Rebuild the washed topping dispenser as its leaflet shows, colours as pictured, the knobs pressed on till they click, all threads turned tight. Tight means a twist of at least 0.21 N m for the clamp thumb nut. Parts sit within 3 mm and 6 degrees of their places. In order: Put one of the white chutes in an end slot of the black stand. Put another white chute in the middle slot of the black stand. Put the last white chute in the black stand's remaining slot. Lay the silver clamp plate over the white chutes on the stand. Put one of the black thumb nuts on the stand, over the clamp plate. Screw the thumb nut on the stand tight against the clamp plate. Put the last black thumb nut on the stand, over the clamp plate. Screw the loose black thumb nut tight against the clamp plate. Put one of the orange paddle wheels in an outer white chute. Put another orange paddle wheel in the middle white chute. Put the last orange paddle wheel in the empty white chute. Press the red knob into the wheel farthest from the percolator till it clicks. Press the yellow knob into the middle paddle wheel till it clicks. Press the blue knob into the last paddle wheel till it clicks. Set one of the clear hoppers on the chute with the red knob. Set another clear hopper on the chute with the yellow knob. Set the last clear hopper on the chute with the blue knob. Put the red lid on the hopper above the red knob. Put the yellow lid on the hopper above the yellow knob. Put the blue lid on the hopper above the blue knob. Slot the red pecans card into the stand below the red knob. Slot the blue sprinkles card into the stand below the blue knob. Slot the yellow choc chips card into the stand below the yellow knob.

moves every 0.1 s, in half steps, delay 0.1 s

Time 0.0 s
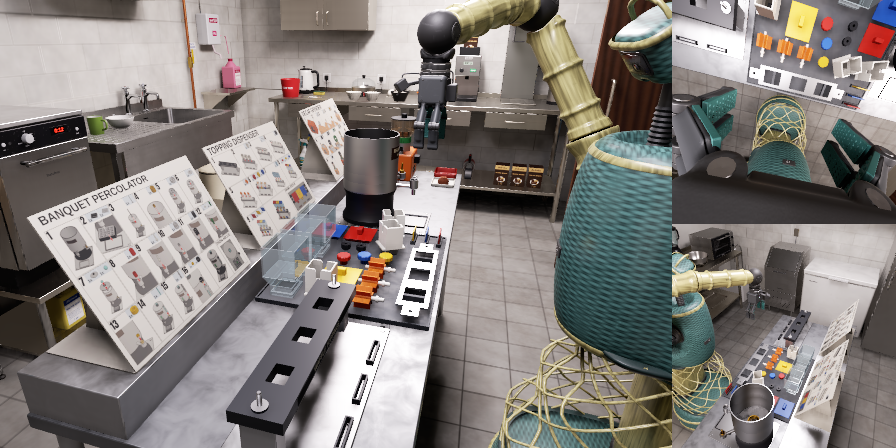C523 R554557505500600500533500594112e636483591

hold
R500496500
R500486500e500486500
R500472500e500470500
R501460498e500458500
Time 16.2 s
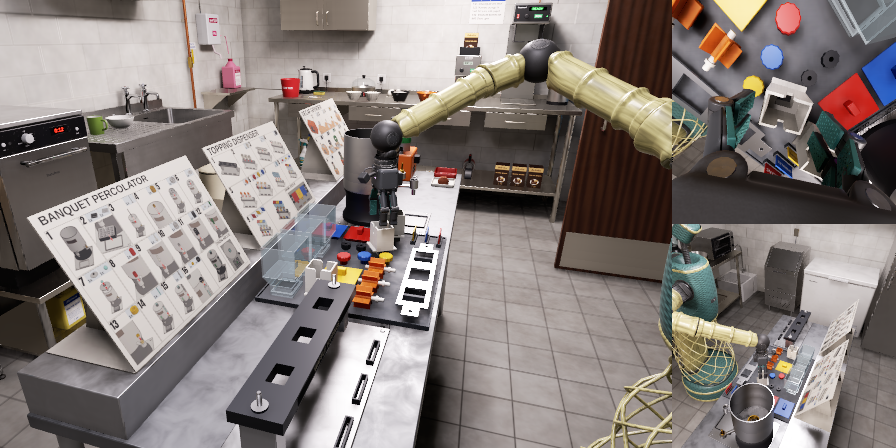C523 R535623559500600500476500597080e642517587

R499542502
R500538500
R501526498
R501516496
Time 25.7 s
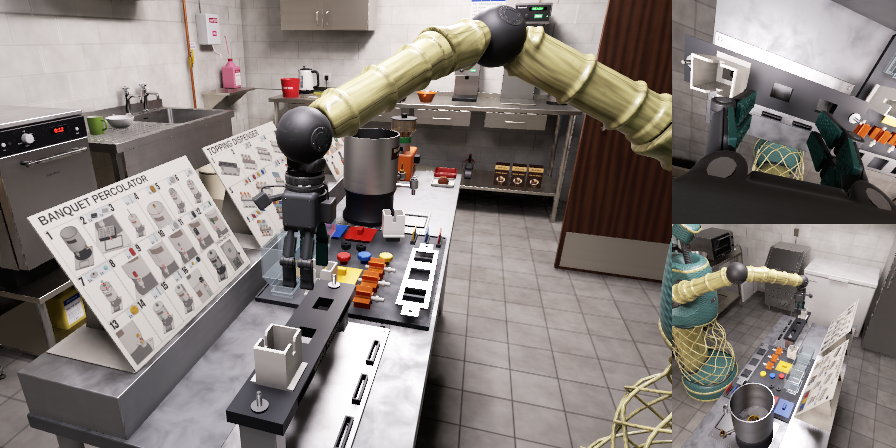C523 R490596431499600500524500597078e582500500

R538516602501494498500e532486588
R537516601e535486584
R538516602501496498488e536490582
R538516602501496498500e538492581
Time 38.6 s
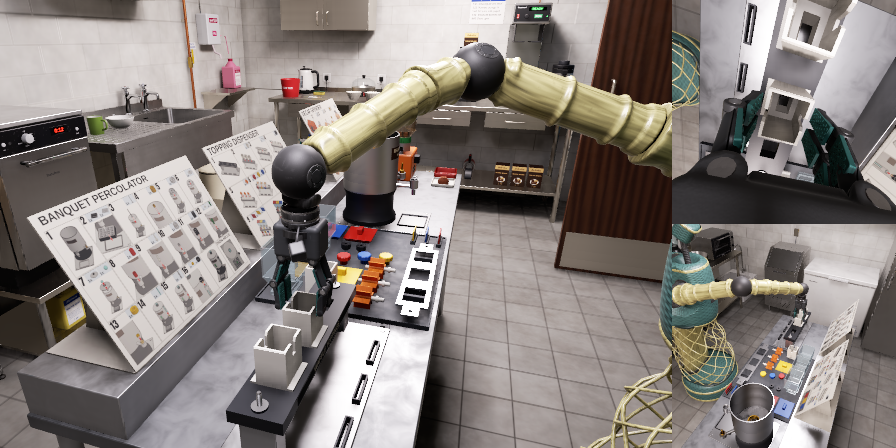C523 R487606425501600500405501531064e575516501

R504444532500520500500e519464522
R505458543500528500500e519470528
R504474553500534500500e518476532
R505494557501536498500e518484534
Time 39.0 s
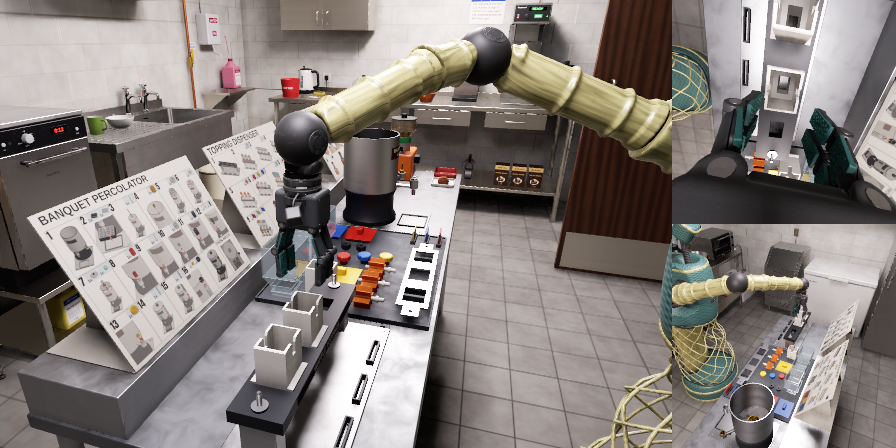C523 R487596433500600499412500548064e579509507

R506508560501538498500e515488535
R506518560500538500500e515492537
R506520562500538500503e515494537
R506522562500538500500e512496532
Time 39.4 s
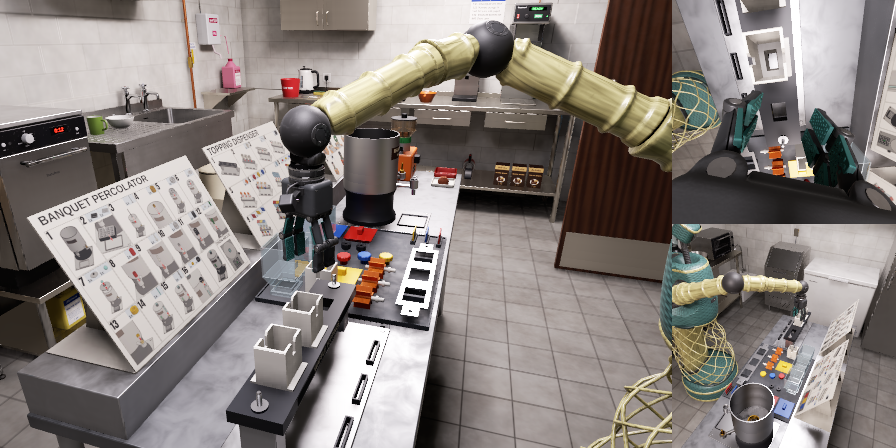C523 R488598446500600499429500570064e582507515

R506522562502538501500e514496533
R506522560500538500500e514496531
R506522560501538498500e513498528
R504522561501538498500
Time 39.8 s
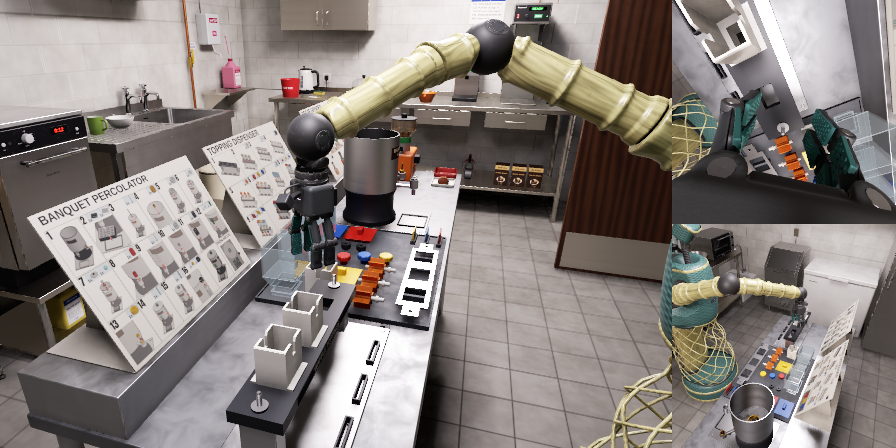C523 R489602457500600500449500586067e585506521

R506524560500538500500
R507522558500538500500
R507522558500538500500
R504522559502538501500e512502526
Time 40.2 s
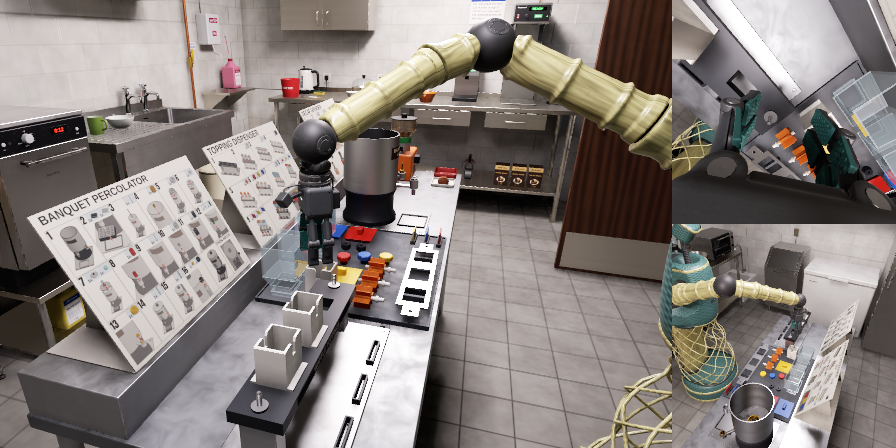C523 R491608472500600499479501598067e589505528

R504522559502538501500
R506524560500538500500
R507524558500538500500
R506526554501534498500
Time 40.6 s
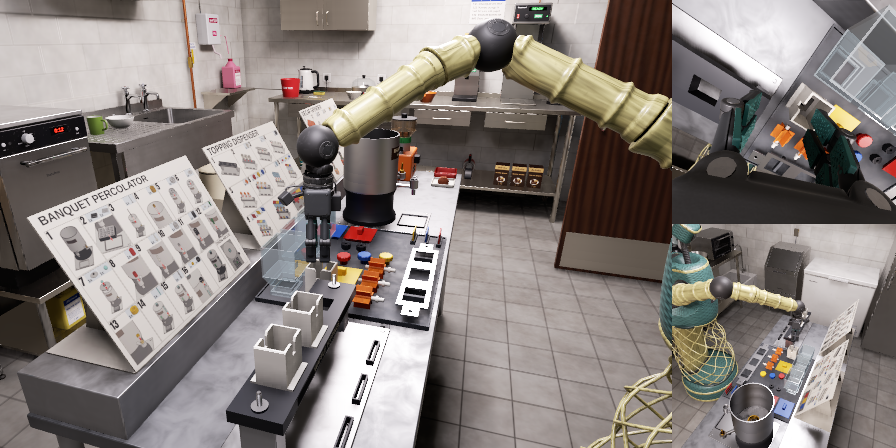C523 R492613484500600500504500600067e591506532

R504528545501528498500e504510516
R503528534500520500500e502512515
R503526526502514501500e501510511
R503520513502510501500
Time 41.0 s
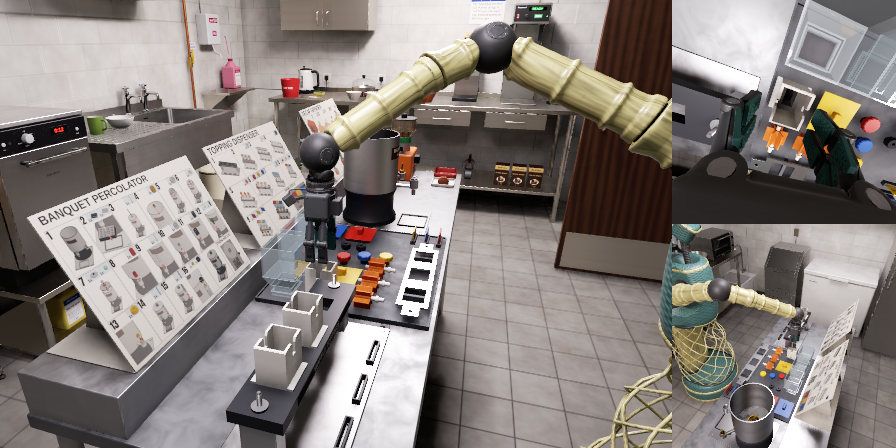C523 R493619494500600500526500596067e592508536

R501514504
hold
R500502500
hold
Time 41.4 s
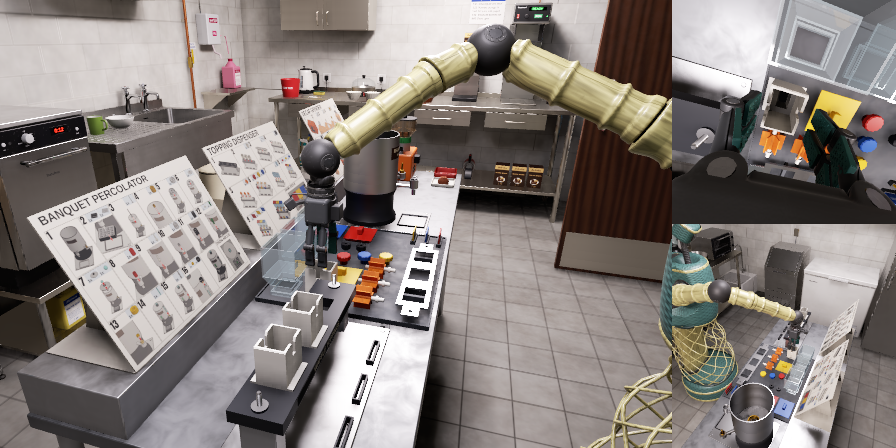C523 R493622496500600500530500596067e591509536

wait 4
R501498498
hold
hold
hold
R501518498
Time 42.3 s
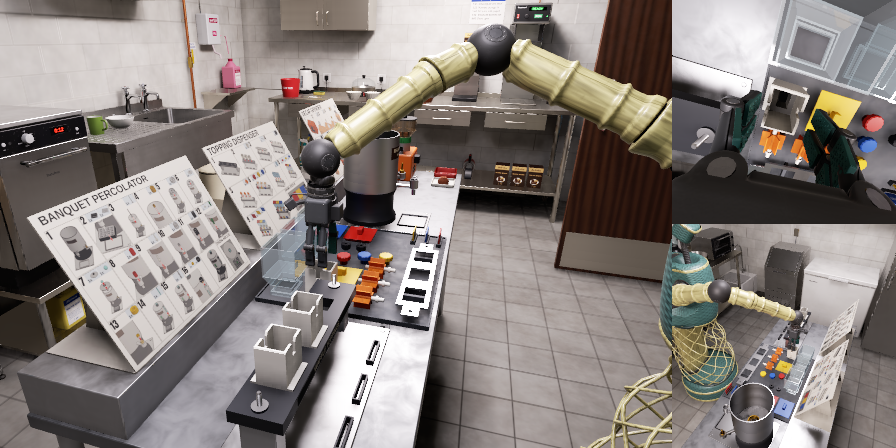C523 R493622495500600500529500596067e591509536

R499534498
R499542498
R498536499
R502526499
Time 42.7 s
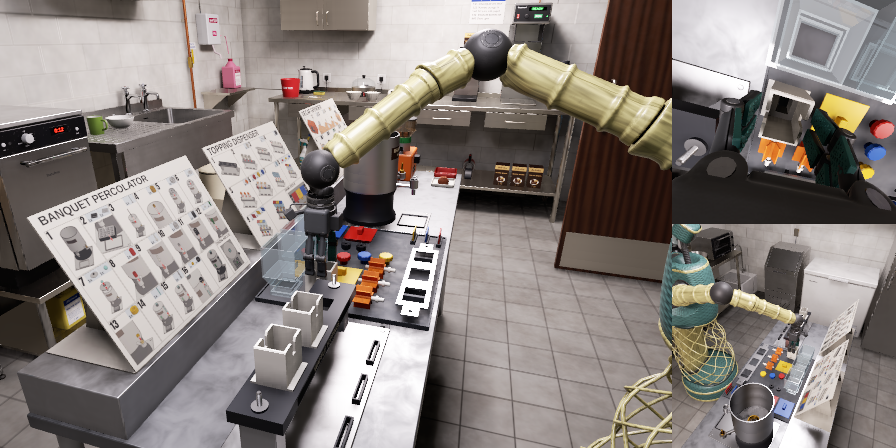C523 R492630495501600500529500596067e589512535

R502516499
hold
hold
R500498500500500500473
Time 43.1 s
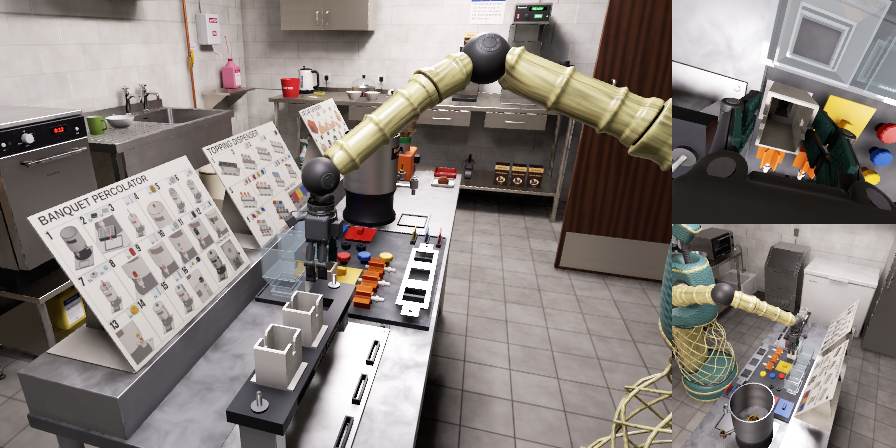C523 R493632495500600500529500596067e589513535

hold
hold
hold
hold
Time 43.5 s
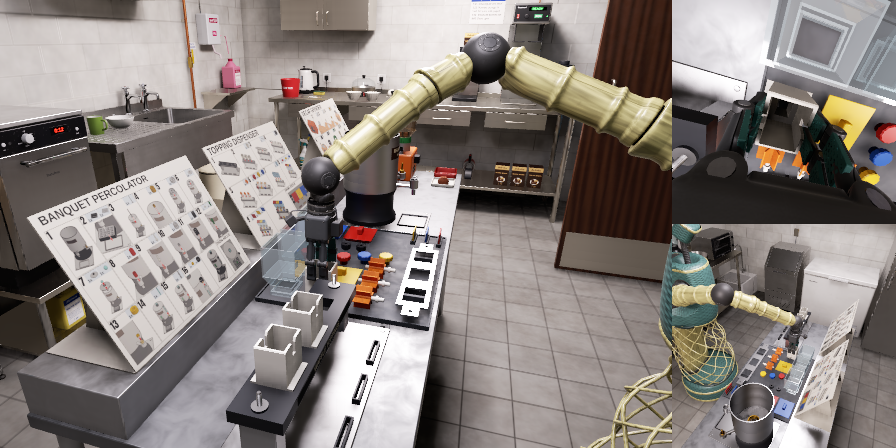C523 R493632495500600500530500596051e589513535

hold
R501486498
R501472498e509490506
R499450498e512482508
R501436498500498500500
R500420494500494500500
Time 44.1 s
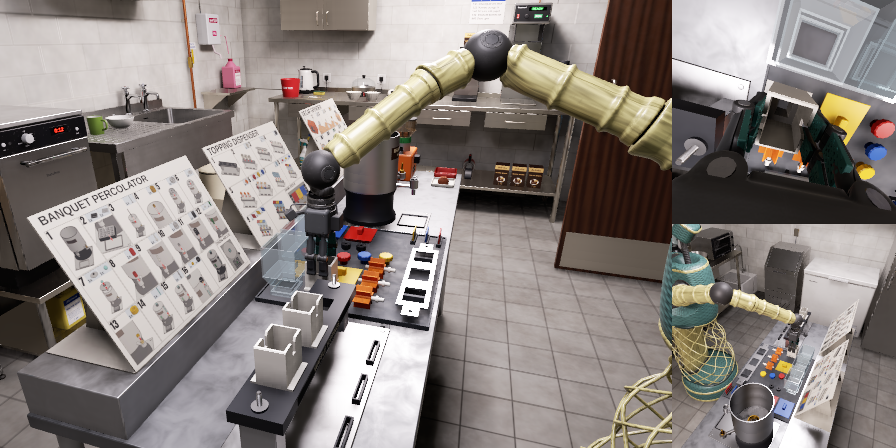C523 R493624495500600500529500596051e591509536

R500414485500488500500
R501416480500482500500e517468498
R501426473500476500500e513478499
R502442471500470500500
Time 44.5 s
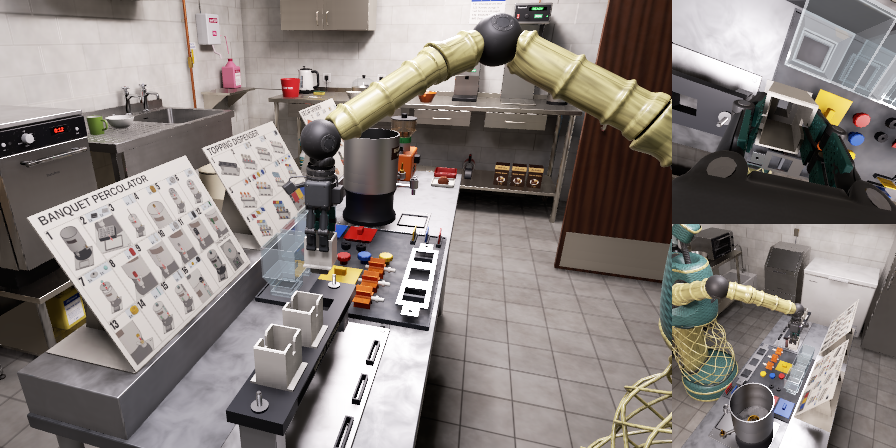C523 R493609492500600500521500598051e594502535

R501456465501466498500
R500468461501466498500
R500476461500464500500
R501484465500464500500e496504499
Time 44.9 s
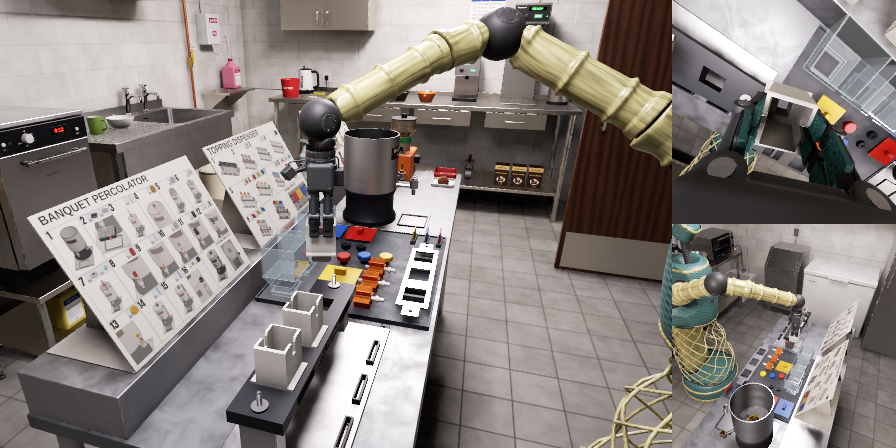C523 R493598484501600500494500600051e595499533

R503486466500462500500
R501488465498462499500
R502488463498464499500
R502486463500464500500
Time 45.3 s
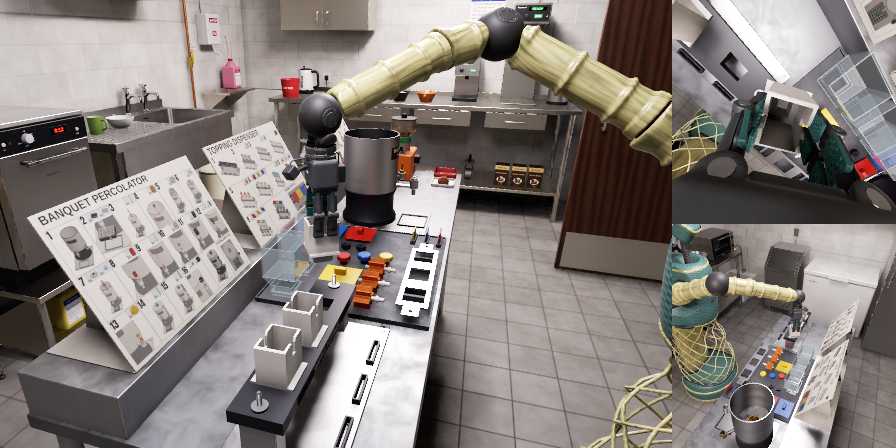C523 R493595478501600500469500595051e594500532

R502486463500464500500
R502486463500464500500e493508494
R501486465499464502500
R501488467500462500500
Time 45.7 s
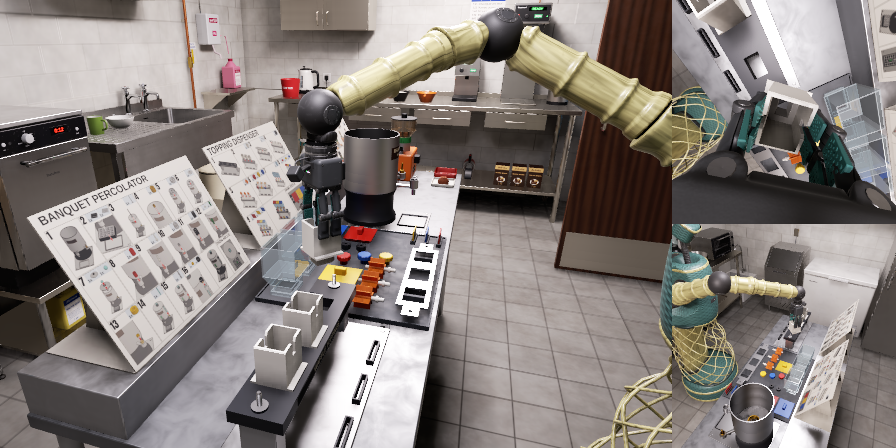C523 R494592469501600500442500581051e592501530

R501486465500462500500
R502488461500464500500
R502490461500464500500
R502498463500464500500e488514491
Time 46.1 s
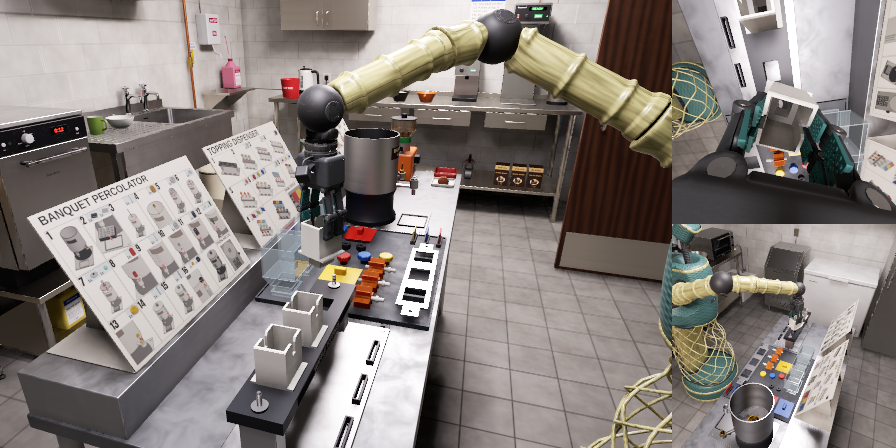C523 R494590461500600500422500562051e590502526

R502506463500464500500
R503522466498466499500
R502532469498472499500
R501540475499478502500
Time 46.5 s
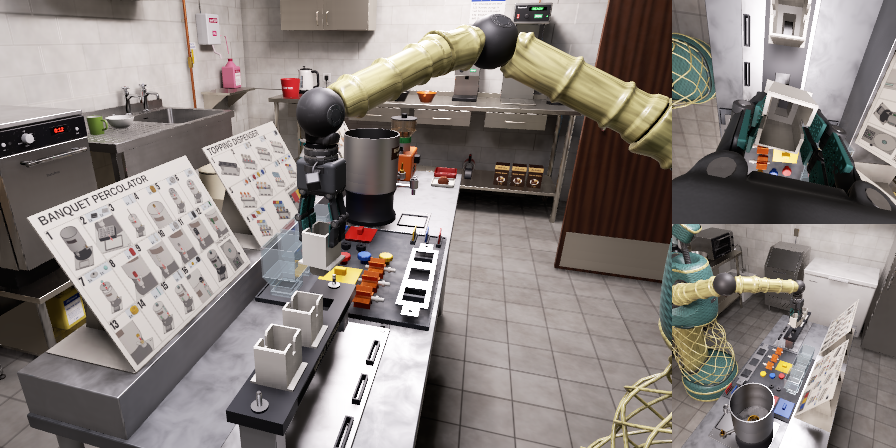C523 R494593454501600500408501540051e587506524

R501544482499482502500
R501540488500488500500e488526499
R502534494
R501524498500498500500
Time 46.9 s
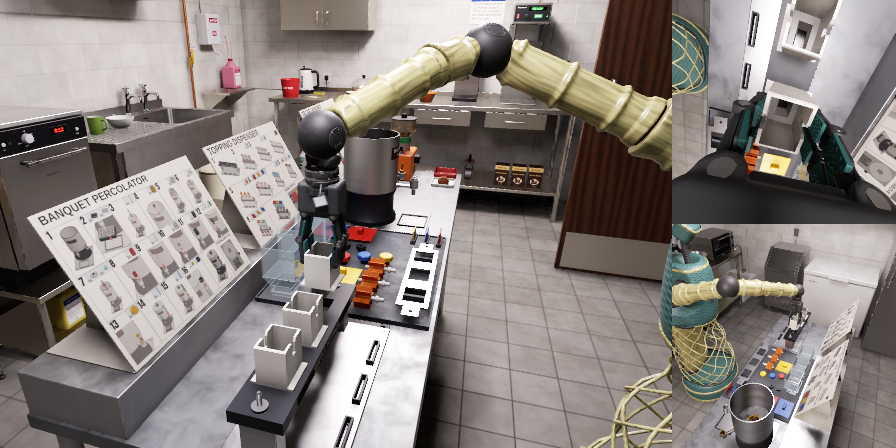C523 R495602450501600500404500529051e584511523

R501512498
hold
R500500500
hold
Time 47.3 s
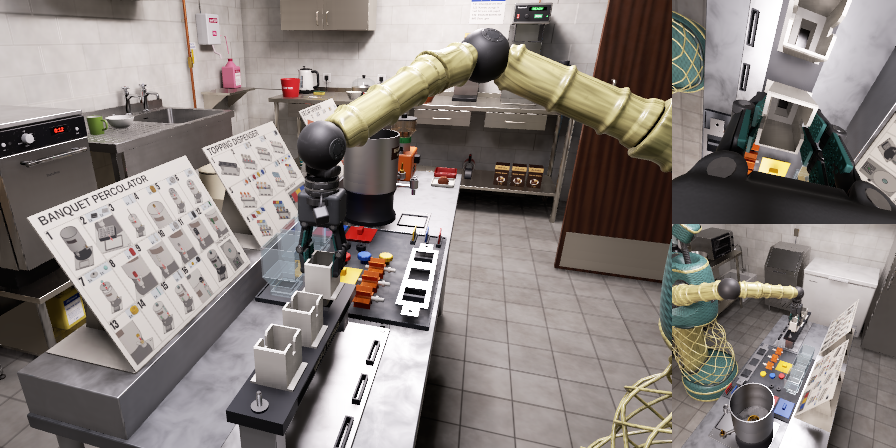C523 R495604450500600500404500529051e584511523

hold
R501512498
R501524498
R500532500
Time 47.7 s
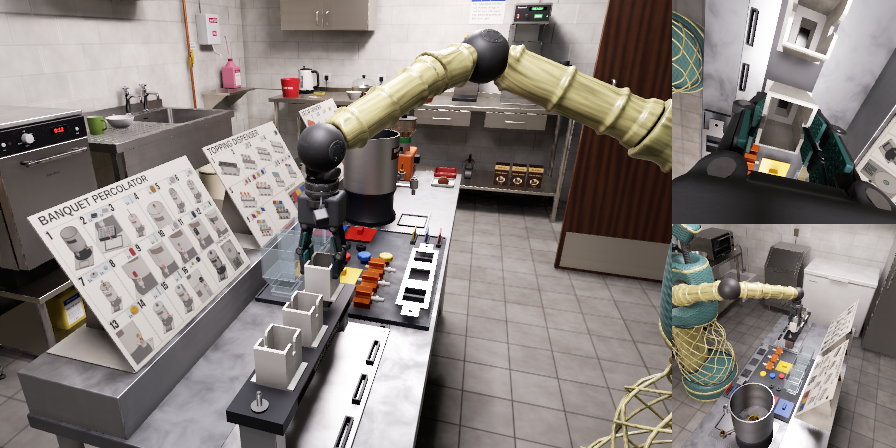C523 R495607450500600500404500529051e583512523

R500530500
R500524500
R500516500e497512503
R500508500
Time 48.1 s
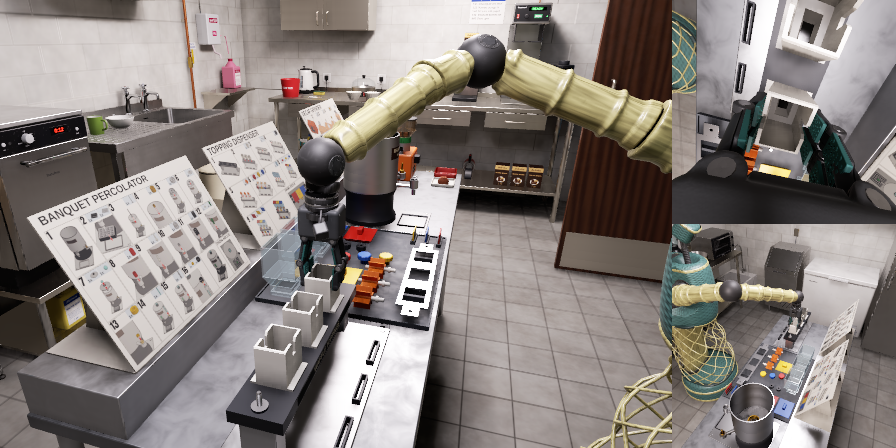C523 R494612450501600500404501529051e582515523

hold
R500502500
hold
R500502500500500500512
hold
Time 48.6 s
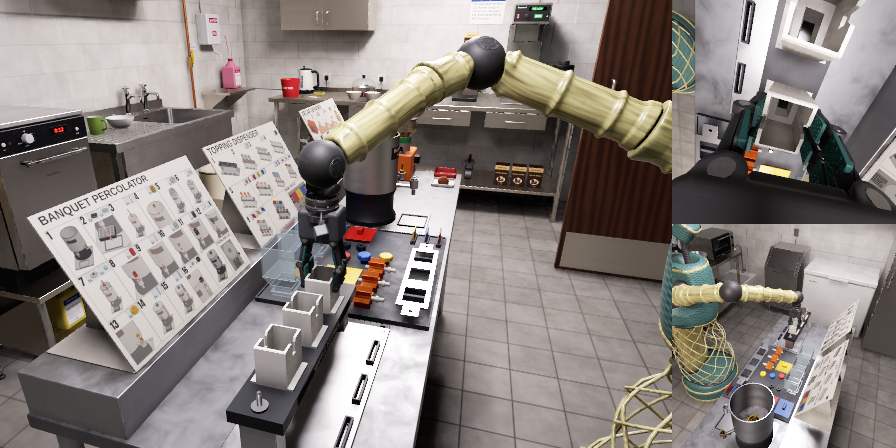C523 R495613450500600500404500529053e582515523

hold
hold
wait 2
R501486498
R500472500
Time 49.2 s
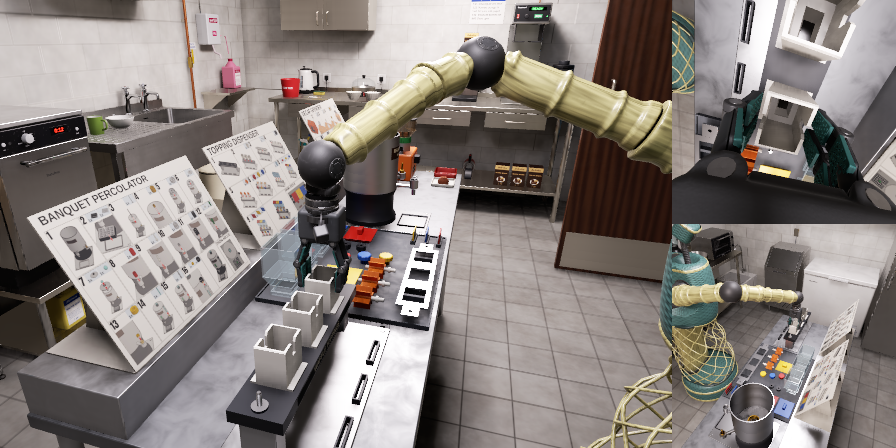C523 R495613450500600500404500529064e582515523

R502452501
R507440504e514474508
R515438514e521472520
R524448527
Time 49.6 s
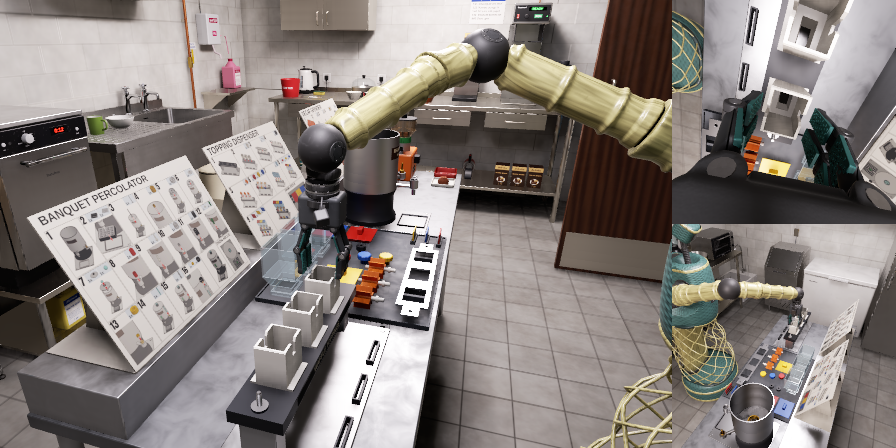C523 R495604450500600500404500529064e584511523

R535466539
R545488548
R554514558e538494564
R562536569500500500519e542504574
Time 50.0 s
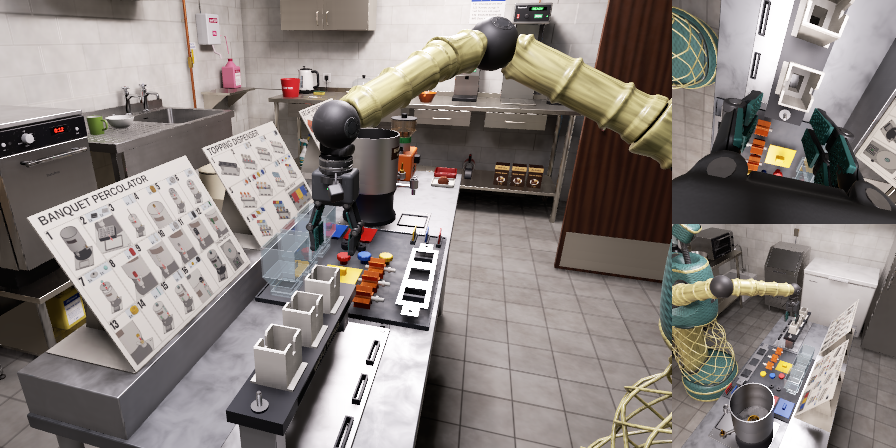C523 R504597460500600500404500529064e593505536

R565548572e544506572
R566548570e544510568
R564548567e544512566
R564550569e547514565
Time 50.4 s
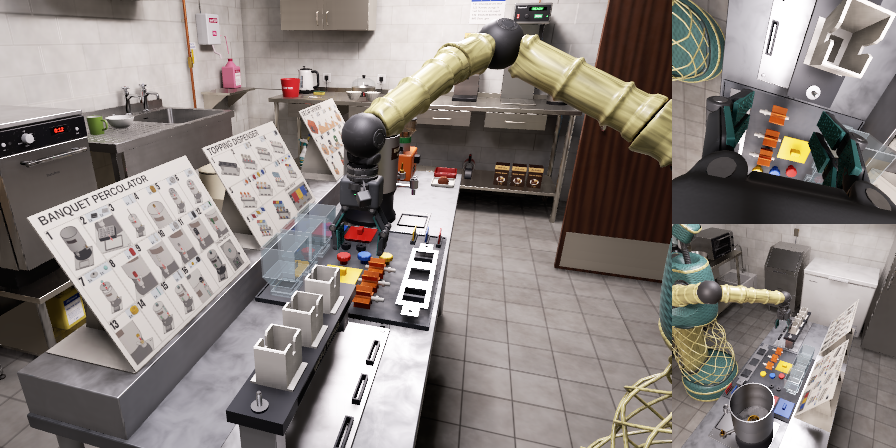C523 R517607475499600500404499529083e603506552

R563548571e549516563
R565548572501498498500e550518561
R566548570e552518560
R564548567e553520558
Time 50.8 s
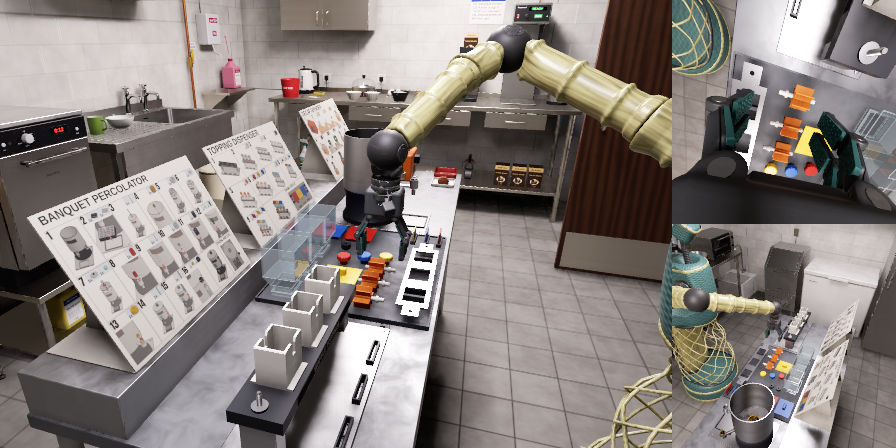C523 R531618491500600500404500528083e615510565

R564548569e555522557
R564548569e557522555
R561546564e557524551
R556542559e554522546
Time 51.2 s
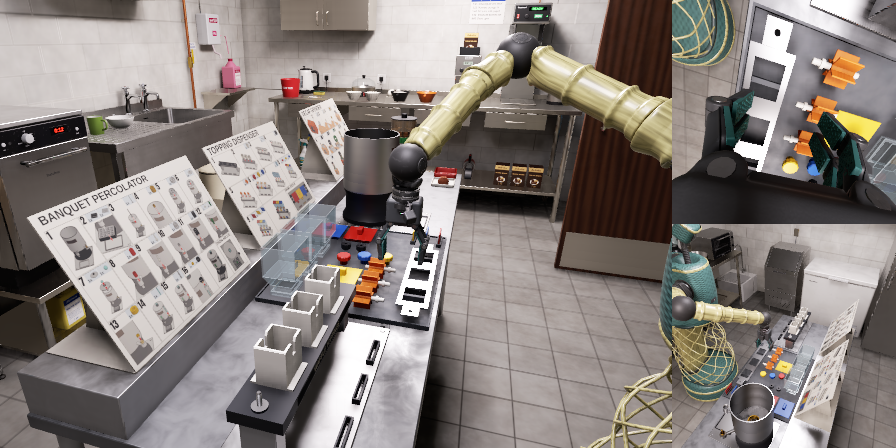C523 R543627504500600500404500528083e624514575

R550536553e548520538
R542530545e540516530
R531524531e531514523
R519516522
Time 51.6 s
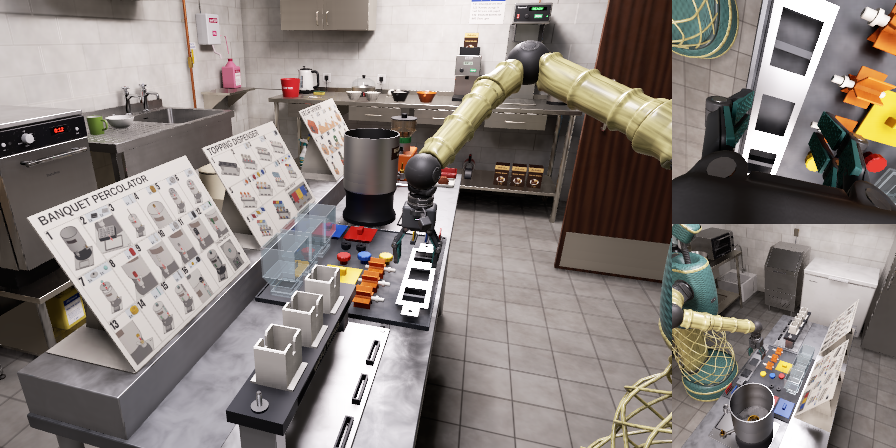C523 R554635516500600500404500528083e634518583

R511510511
R507504506
hold
hold
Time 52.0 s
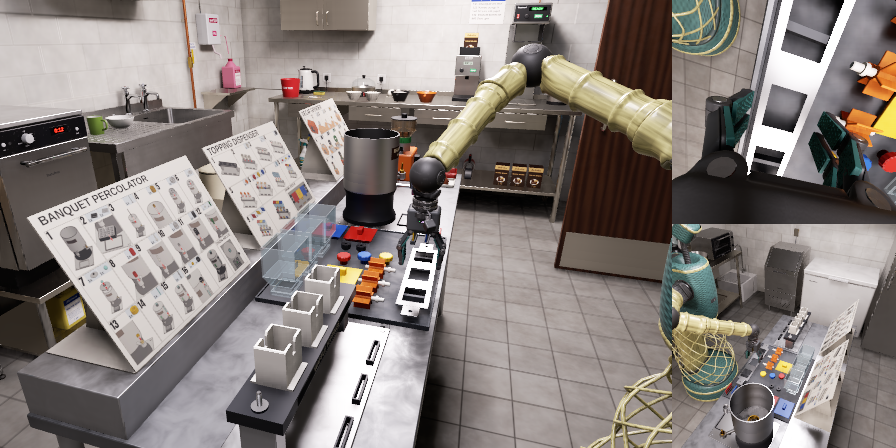C523 R557638519500600500404500528083e638520586

hold
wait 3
R502516499
R502534499
R501540498
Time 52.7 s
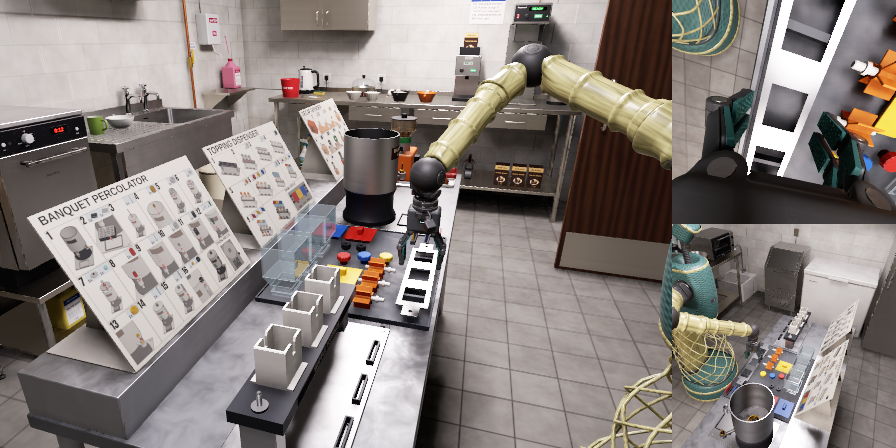C523 R558640519500600500404500528083e636521585

R500536500
R500526500e493516502
R500516500
R500508500
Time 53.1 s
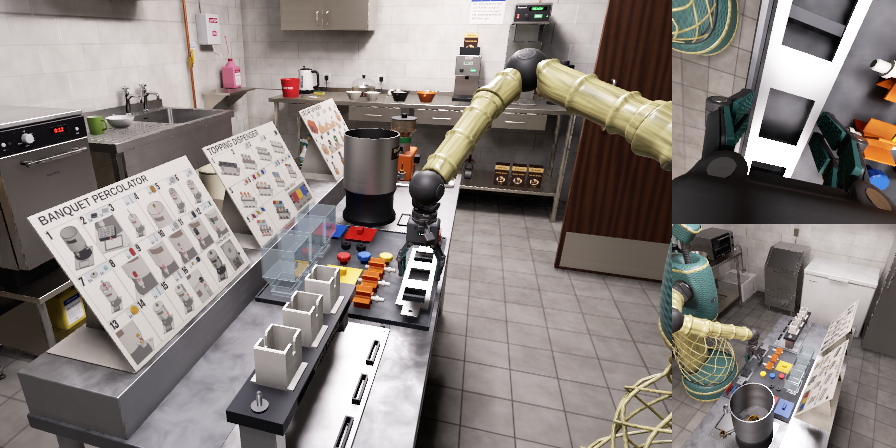C523 R558647519500600500404500528083e634524585

hold
hold
R501498498500500500481
hold
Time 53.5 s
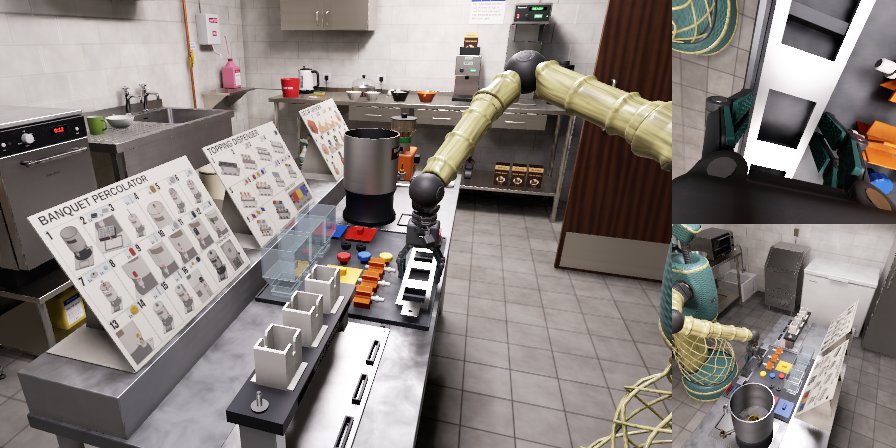C523 R558648519500600500404500528082e634524585

hold
hold
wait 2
R501486498
R499470498
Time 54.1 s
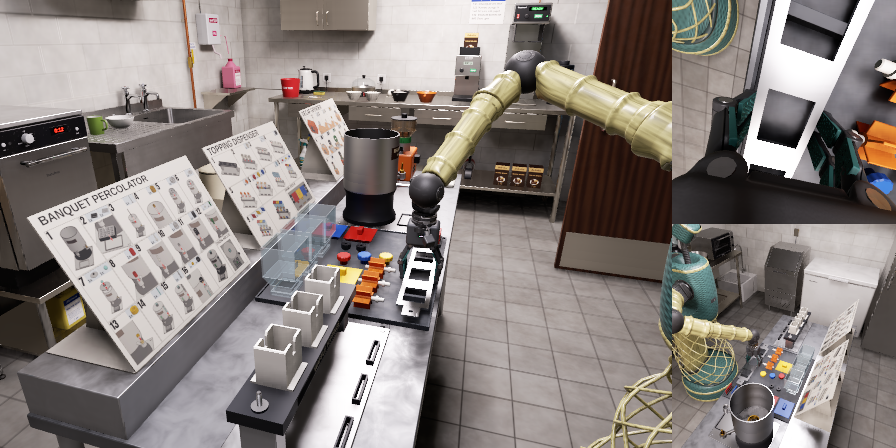C523 R558647519500600500404500528076e634523585

R496452493
R492436485e509474496
R482424474e503470490
R473418463e491464481
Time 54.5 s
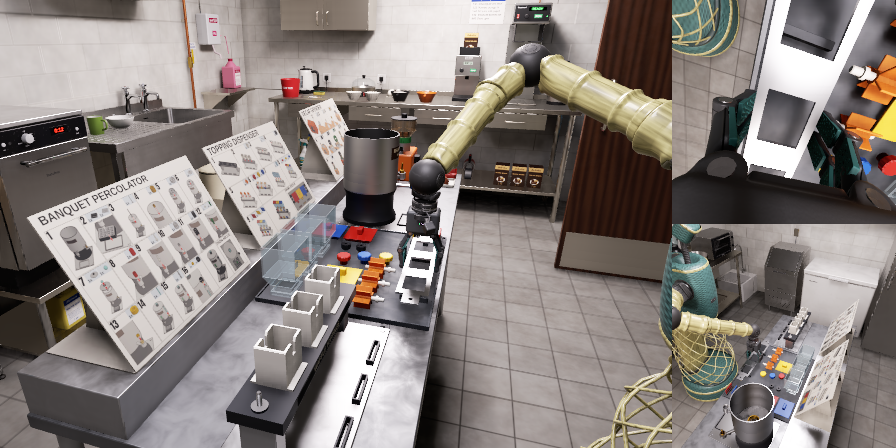C523 R555634516500600500404500528076e636518584

R464424451e472462467
R453432437e457464459
R447444427e443468449
R443454422e437472443
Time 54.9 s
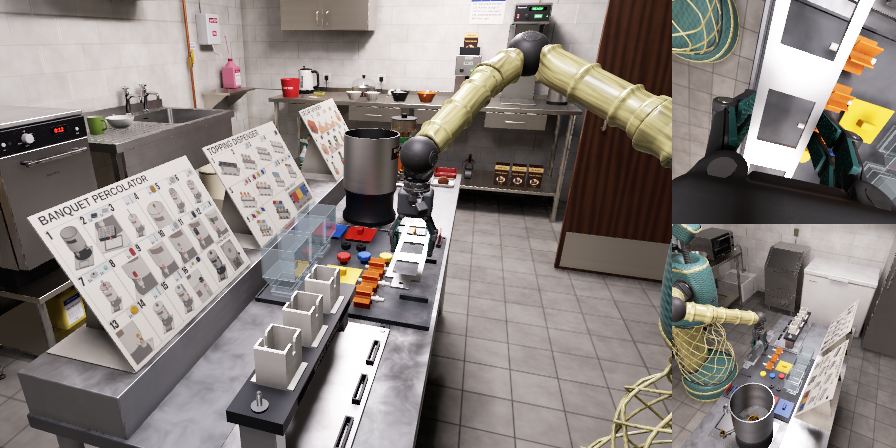C523 R546620504501600500404501528076e627510576

R438460417e432478438
R438464415e433484436
R440466415e436484433
R438464415e438486431
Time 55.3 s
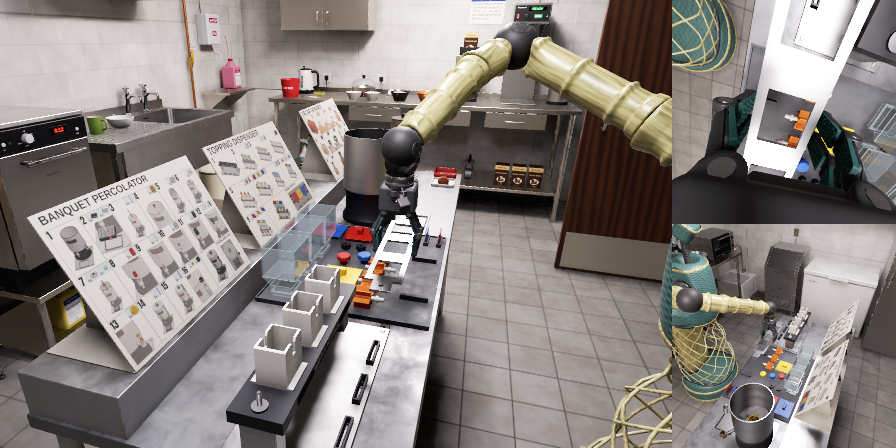C523 R535613488501600500404501528076e616507565

R438464417e442490432
R438466417e443492428
R438466415e445494427
R438466415499502502500e448496426
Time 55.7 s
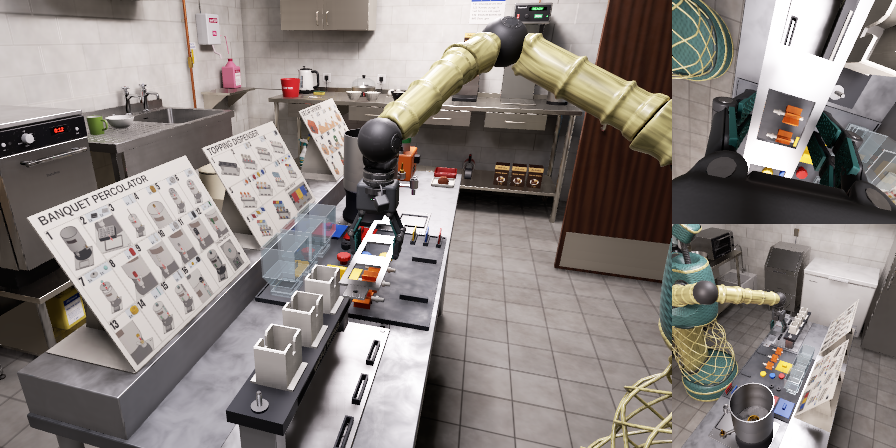C523 R521606470501600500404501528076e603504550

R438466415e450496424
R438466415e451500420
R438466417e454502419
R438468417e456506418
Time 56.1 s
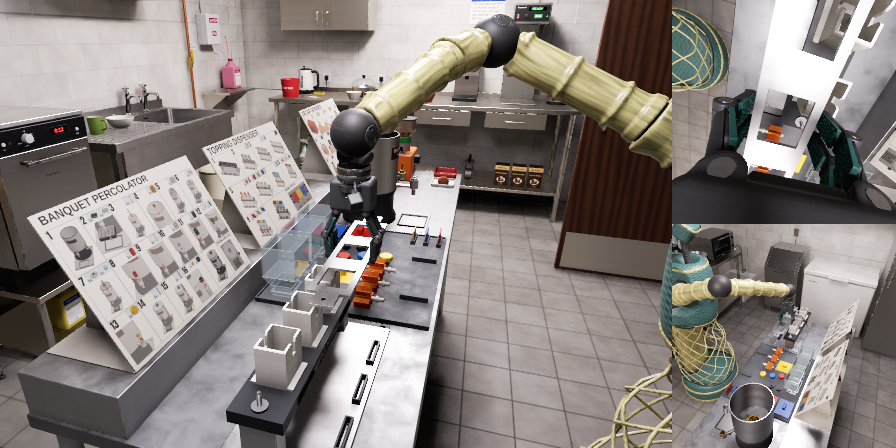C523 R506598449501600500404501529076e589504528

R440474417e457512416
R442486418
R446502425
R453516437
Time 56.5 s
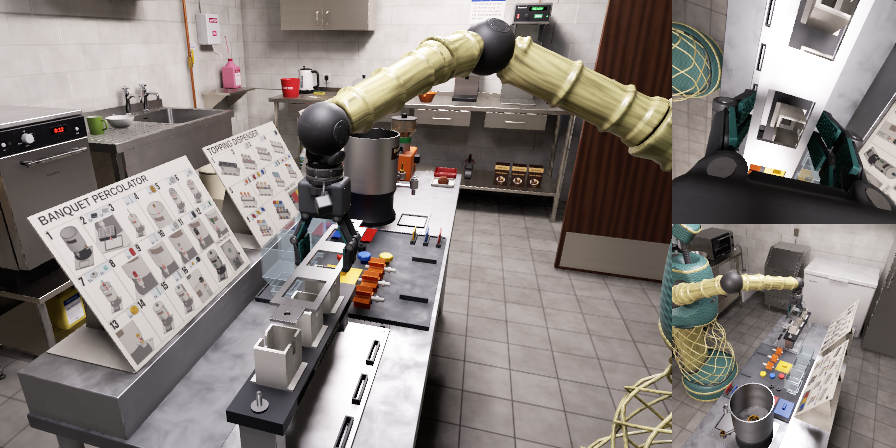C523 R493595432501600500404501529076e580508509

R465532453
R474540468e476538466
R484540481
R492536492498500499500
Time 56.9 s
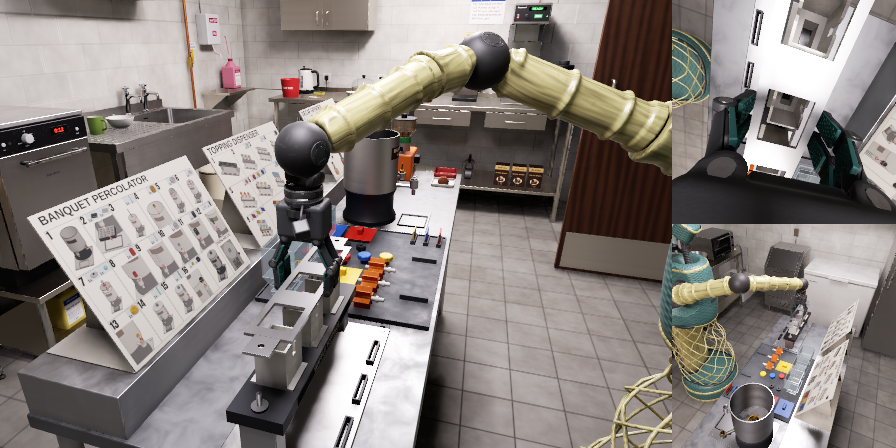C523 R487603424501600500404501529076e575515500

R499522498
R502512501
hold
R500500500
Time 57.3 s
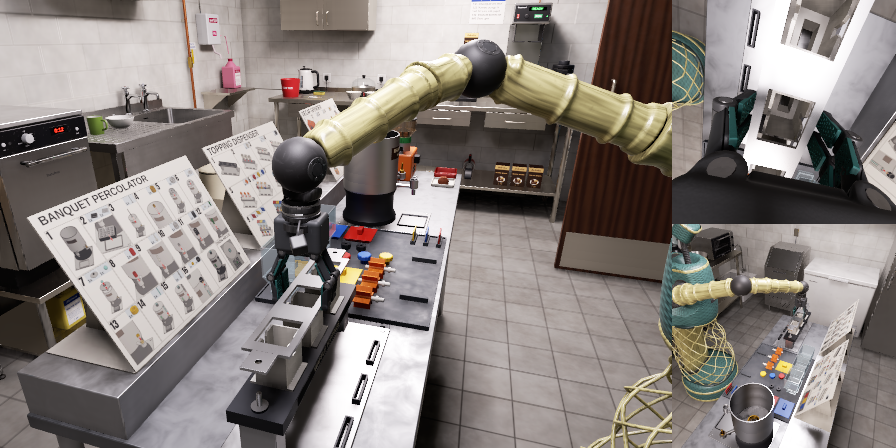C523 R487606423501600499404501529076e574517500

hold
hold
hold
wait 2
R502500501504500509500
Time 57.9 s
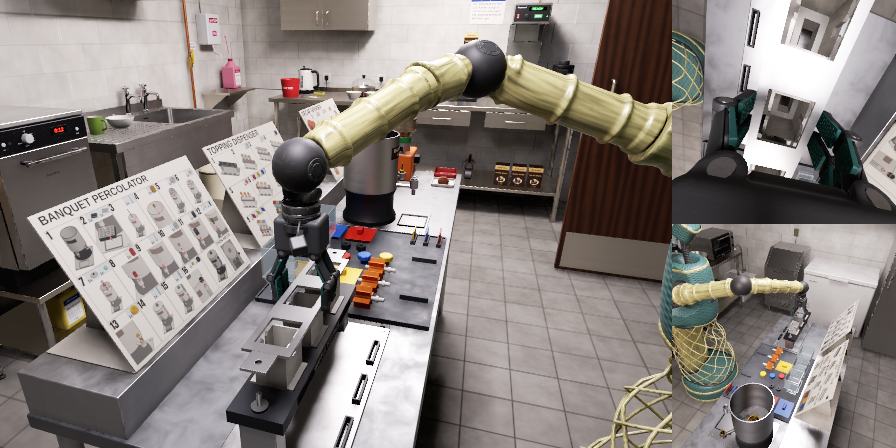C523 R487606423501600499404501529076e574517500

R504504499506500516500
R504504499505500512500
R502506501503500505500
R496506501
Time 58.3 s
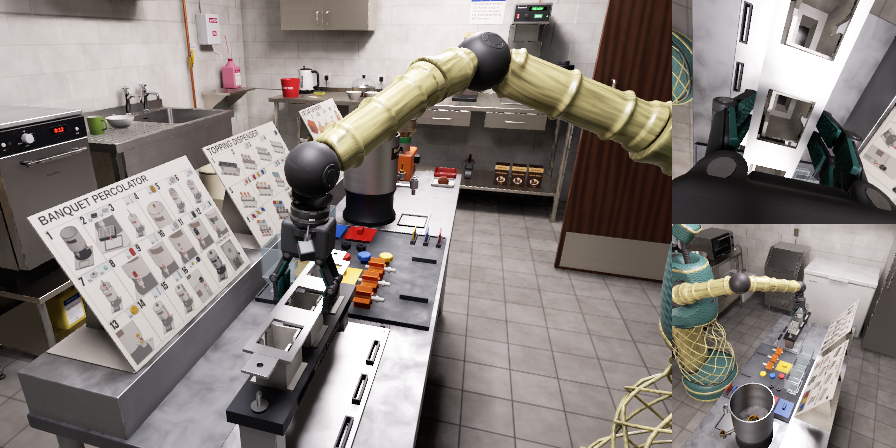C523 R487608423493600503405492529076e576513500

R494504500
R496504501499500496500
R498506501498500491500
R500510500496500491500
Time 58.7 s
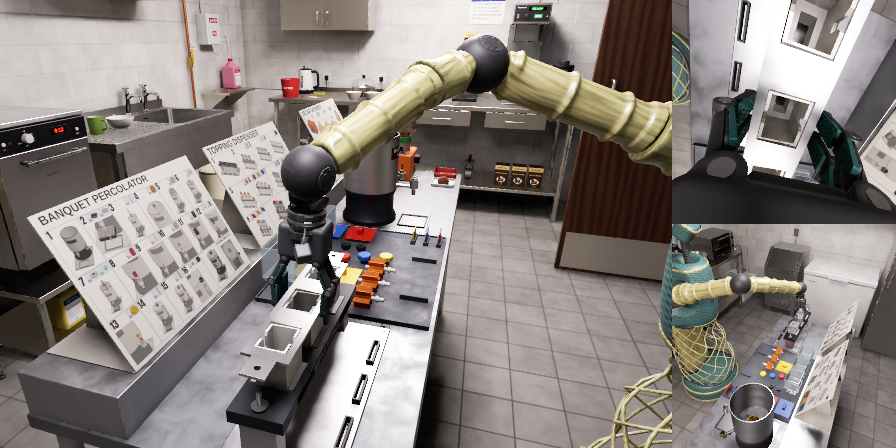C523 R486609424496600502404496529076e575516499

R502512501496500493500
R502506501497500495500
R501500498
hold
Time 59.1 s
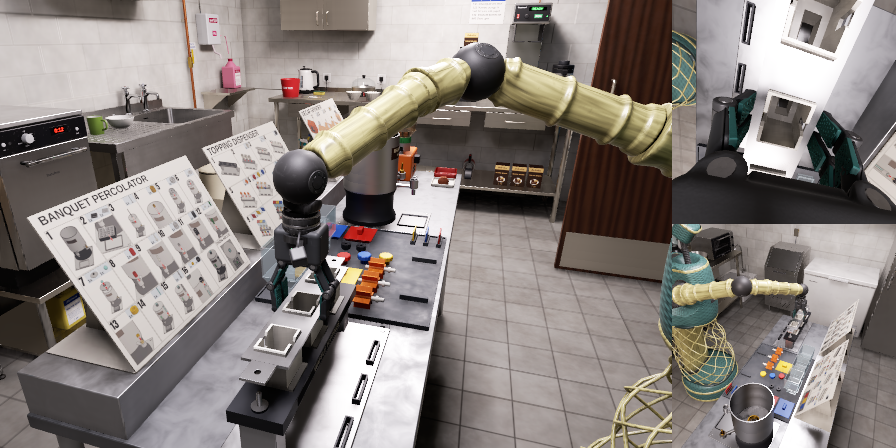C523 R486611424500600500404500529076e574518499

hold
R502510501
R502522501501500498500e495518503
R500530500
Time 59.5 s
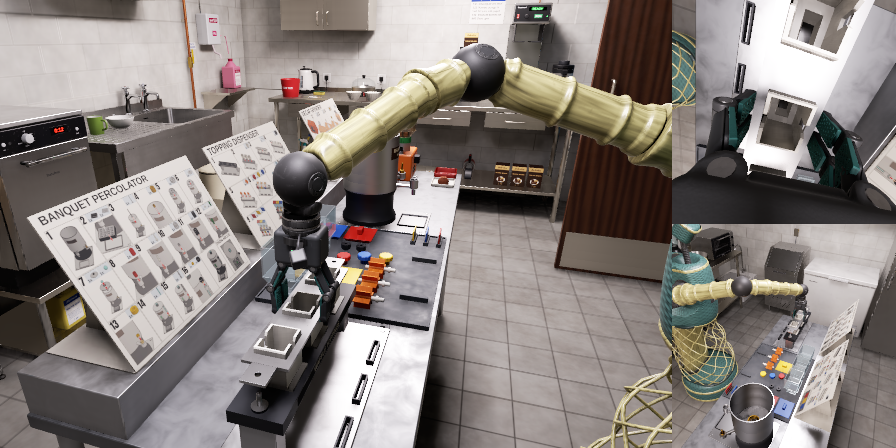C523 R487614424500600500404500529076e573520499

R500532500
R500526500
R502522499
R502520501
